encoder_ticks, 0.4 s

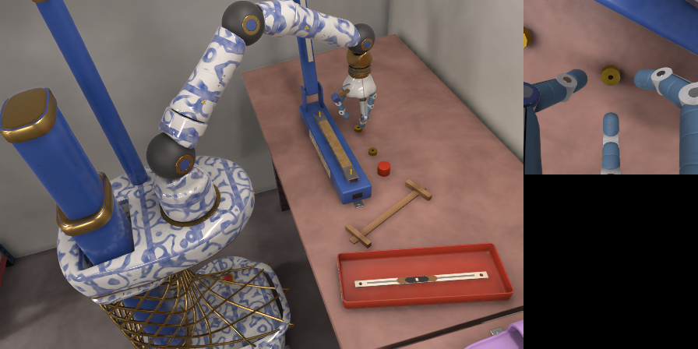R joints -27 47 -23 77 19 60 -79, 600 129 838, -1 0 -100, 18 98 0, 53, tips 0 -34 147, 30 17 147, -30 18 147. Torso joints 459. Camera 130 -788 1662, 11 70 -71, 94 -30 -15
1741,2582,1791,2928,2266,2728,1153,53,0,-34,147,30,17,147,-30,18,147,459

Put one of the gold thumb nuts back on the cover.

1752,2589,1811,2938,2260,2702,1099,52,0,-34,147,29,17,147,-30,18,147,459
